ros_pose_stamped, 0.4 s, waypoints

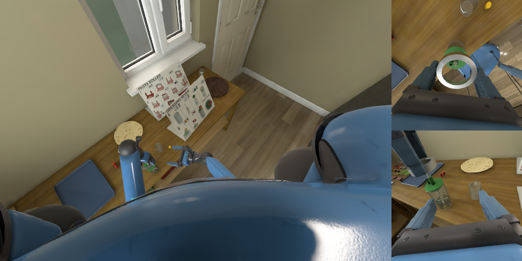R 369 76 148, 37 86 -34, 91 -41 -5, 94. L 345 219 199, 0 0 -100, -28 -96 0, 78. Base. Camera 93 -14 956, 45 -10 -89, -22 -98 0
right_pose: {position: {x: 0.3689, y: 0.0758, z: 0.1478}, orientation: {x: -0.697, y: -0.429, z: -0.471, w: 0.329}}
right_gripper: {position: 0.0940}
left_pose: {position: {x: 0.3448, y: 0.2193, z: 0.1986}, orientation: {x: 0.990, y: -0.142, z: -0.001, w: 0.000}}
left_gripper: {position: 0.0778}
base: {forward: 0.0000, left: 0.0000, turn_left: 0.000}

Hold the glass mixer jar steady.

right_pose: {position: {x: 0.3340, y: 0.1548, z: 0.0888}, orientation: {x: -0.615, y: -0.476, z: -0.494, w: 0.387}}
left_pose: {position: {x: 0.3452, y: 0.2195, z: 0.1986}, orientation: {x: 0.990, y: -0.143, z: -0.001, w: 0.000}}
left_gripper: {position: 0.0645}
